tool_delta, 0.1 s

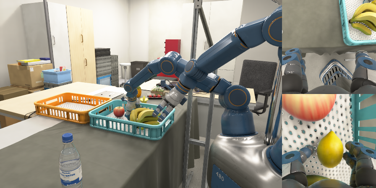R -49 473 1243, 4 95 32, 60 -28 75, 68, tips 0 -45 115, 15 45 118, -15 45 117. L 104 295 824, -50 83 25, 44 0 90, 115, tips 0 72 115, 15 -71 117, -15 -71 118. Camera 516, 0 26 96, 100 0 0

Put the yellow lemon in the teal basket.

R501502492500500500502t500497501i500499500m500500500 L500500500t500500500i500500500m500500499
